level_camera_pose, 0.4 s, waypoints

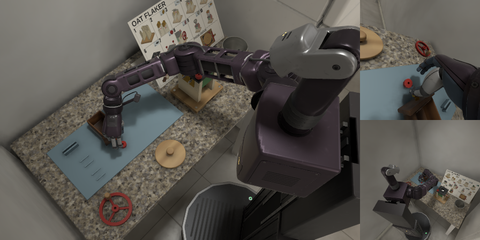R -209 925 457, 0 100 0, -7 0 -100, 42, tips 13 12 104, 20 66 105, 5 67 105, -9 34 55, -18 33 50. Base. Camera 1001, 0 87 50, 100 0 0
R448731364500600500493500400042t500500500i500500500m500500500r500500500l500500500 B500500500

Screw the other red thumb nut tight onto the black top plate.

R448744364500600500493500400042
